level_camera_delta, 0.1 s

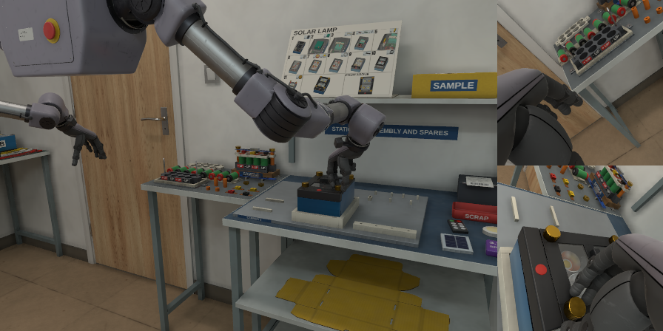R 258 323 1061, 1 100 -1, -33 1 94, 27, tips 15 26 124, 22 68 126, 5 68 126, -11 40 66, -27 37 59. L -578 273 1305, 0 100 0, -48 0 -88, 96, tips 15 12 123, 26 -105 124, 5 -106 125, -16 -106 122, -40 -102 103. Base. Camera 451, -1 23 97, 100 3 0

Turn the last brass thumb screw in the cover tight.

R500499501500446501500t500500500i500500500m500500500r500500500l500500500 L500500500t500500500 B500500500
